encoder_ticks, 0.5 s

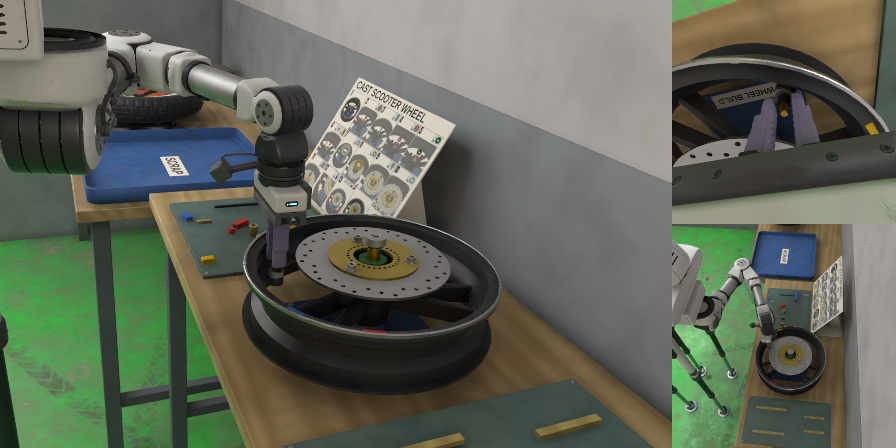R joints -76 93 89 143 87 89 113, 533 23 103, 0 0 -100, 1 100 0, 18. Torso joints 643. Base. Camera 249 -801 541, 38 83 -40, 92 -38 8
1182,3103,3056,3678,3042,3057,3338,18,643,0,0,2048

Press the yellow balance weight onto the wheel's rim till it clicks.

1164,3142,2955,3669,2938,3087,3295,26,643,0,0,2048
